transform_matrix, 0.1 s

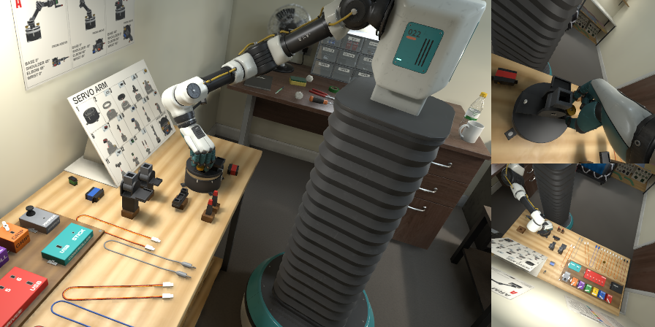R 298 -449 96, 0 1 -100, 5 100 1, 15, tips 10 25 125, 21 67 126, 7 45 69, -10 41 61, -21 40 56. Base. Camera 1099 76 758, -76 -35 -55, -51 84 17
matrix: -0.999 0.052 0.000 0.298 0.052 0.999 0.006 -0.449 0.000 0.006 -1.000 0.096; gripper: 0.015; thumb: 0.010 0.025 0.125; index: 0.021 0.067 0.126; middle: 0.007 0.045 0.069; ring: -0.010 0.041 0.061; little: -0.021 0.040 0.056
base: 0.000 0.000 0.000

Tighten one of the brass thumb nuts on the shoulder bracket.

matrix: -0.999 0.052 0.001 0.298 0.052 0.999 0.006 -0.448 0.000 0.006 -1.000 0.096; gripper: 0.004; thumb: 0.000 0.034 0.125; index: 0.031 0.059 0.125; middle: 0.007 0.045 0.068; ring: -0.010 0.041 0.060
